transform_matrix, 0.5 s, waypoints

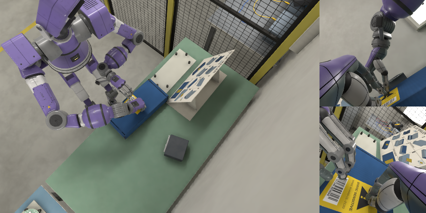R 455 117 82, 0 7 -100, 4 100 7, 0, tips 14 45 123, 22 50 125, 5 50 125, -13 51 122. L 364 109 104, 79 11 -60, -59 -8 -80, 18, tips 15 -30 125, 21 -63 125, 4 -63 125, -13 -64 122. Base. Camera 869 -97 1349, -25 23 -94, 64 77 2
right matrix: -0.999 0.044 0.000 0.455 0.043 0.996 0.074 0.117 0.003 0.074 -0.997 0.082; gripper: 0.000; thumb: 0.014 0.045 0.123; index: 0.022 0.050 0.125; middle: 0.005 0.050 0.125; ring: -0.013 0.051 0.122
left matrix: 0.136 -0.595 0.792 0.364 -0.991 -0.083 0.108 0.109 0.001 -0.800 -0.600 0.104; gripper: 0.018; thumb: 0.015 -0.030 0.125; index: 0.021 -0.063 0.125; middle: 0.004 -0.063 0.125; ring: -0.013 -0.064 0.122
base: 0.000 0.000 0.000

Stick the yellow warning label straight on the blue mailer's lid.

right matrix: -1.000 0.025 0.000 0.439 0.025 0.997 0.074 0.114 0.002 0.074 -0.997 0.081; thumb: 0.018 0.068 0.111; index: 0.019 0.035 0.118; middle: 0.005 0.042 0.121
left matrix: 0.089 -0.598 0.796 0.361 -0.996 -0.055 0.070 0.123 0.002 -0.800 -0.601 0.109; gripper: 0.036; thumb: 0.015 -0.019 0.125; index: 0.021 -0.074 0.125; middle: 0.004 -0.074 0.125; ring: -0.013 -0.073 0.122
